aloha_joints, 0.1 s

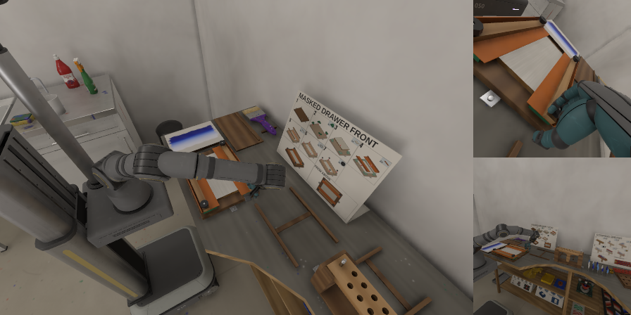R joints 59 55 39 64 2 86 -117, 462 -210 64, 0 0 -100, 4 100 0, 21, tips 13 14 105, 12 60 105, 5 36 62. Torso joints 513. Base. Camera 233 -615 703, 28 65 -71, 89 -45 -5
[1.023, 0.952, 0.673, 1.120, 0.038, 1.506, -2.039, 0.27, 0.013, 0.014, 0.105, 0.012, 0.060, 0.105, 0.005, 0.036, 0.062, 0.513, 0.000, 0.000, 0.000]

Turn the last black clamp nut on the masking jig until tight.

[1.022, 0.934, 0.706, 1.178, 0.032, 1.466, -2.008, 0.28, 0.012, 0.013, 0.104, 0.012, 0.064, 0.106, 0.005, 0.037, 0.062, 0.513, 0.000, 0.000, 0.000]
